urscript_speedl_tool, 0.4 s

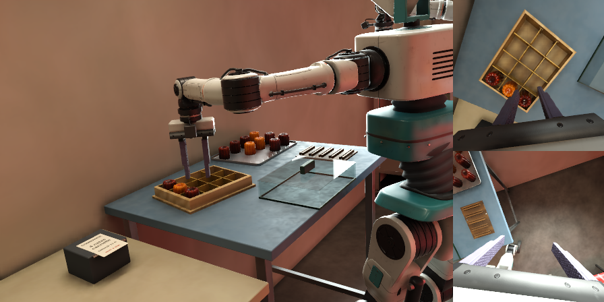R 589 251 1707, 0 100 0, 89 0 45, 128. L -129 420 1239, 0 100 0, 100 0 -7, 49. Base. Camera 508, -3 28 96, 99 10 0

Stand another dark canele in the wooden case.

speedl(in_tool([0.000, 0.000, 0.000, 0.00, 0.00, 0.00]), a=5) # right
rq_move(0) # right
speedl(in_tool([0.202, 0.106, -0.002, 0.01, 0.00, -0.04]), a=5) # left
rq_move(157) # left
set_base([0.000, 0.000, 0.000])
